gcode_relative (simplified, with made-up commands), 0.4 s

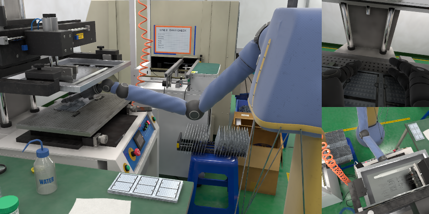R 1181 -295 881, 94 -4 -35, -3 -100 4, 72, tips 0 -48 177, 15 46 178, -15 47 178. Camera 400 1358 1413, 13 -94 -32, -99 -14 1

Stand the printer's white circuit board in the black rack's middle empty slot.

G91 G1 X-4.3 Y0.5 Z-1.4 A0.0 B0.0 C0.0 S72.0
